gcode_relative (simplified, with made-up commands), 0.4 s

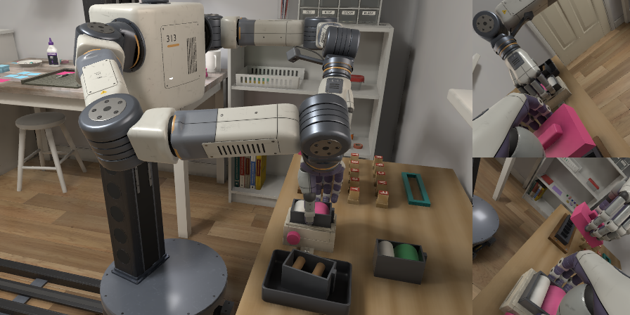R 593 -238 845, 4 1 -100, -31 95 -1, 42, tips 15 17 124, 21 75 125, 4 74 126, -13 74 121, -28 70 109. L 550 -62 911, 0 0 -100, -25 97 0, 62, tips 15 -11 124, 21 -87 125, 4 -87 125, -12 -86 122, -27 -83 109. Base. Camera 784 -842 1218, -46 79 -40, 87 50 0

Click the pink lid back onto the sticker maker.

T1 G91 G1 X0.2 Y0.4 Z-2.6 A-0.3 B-0.1 C-0.4 S27.5
T1 M100 (thumb) -0.2 -3.7 2.0
T1 M100 (index) 0.6 2.4 1.1
T1 M100 (middle) -0.3 1.4 0.7
T1 M100 (ring) 0.2 1.0 0.2
T2 G91 G1 X0.0 Y0.0 Z0.0 A0.0 B0.0 C0.0 S47.0
T2 M100 (thumb) 1.6 0.0 0.0
T2 M100 (ring) -1.2 0.3 -1.0
T2 M100 (little) 0.0 1.1 0.0
